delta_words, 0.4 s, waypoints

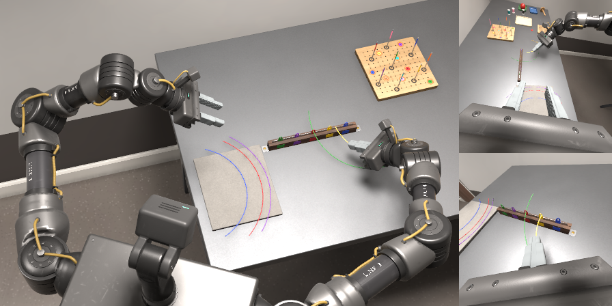R 377 1606 950, -60 60 53, 66 0 75, 0. L -5 1376 899, 79 61 6, 8 0 -100, 40. Base. Camera 2483, 2 87 50, 100 -2 0

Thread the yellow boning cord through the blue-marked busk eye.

R right 40 down 25 away 10 tipnear 1 ccw 1 tipright 1 L right 0 tipaway 0 B500500500
